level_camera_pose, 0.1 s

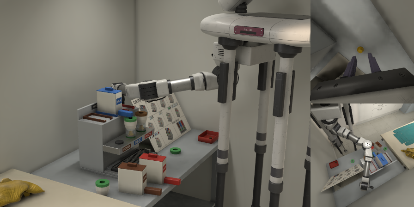R -198 803 2263, 0 100 0, -50 1 87, 34. Base. Camera 878, 0 28 96, 100 0 0
R451701816500600500450501587034 B500500500

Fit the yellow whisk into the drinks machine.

R451703816501600499450501587034
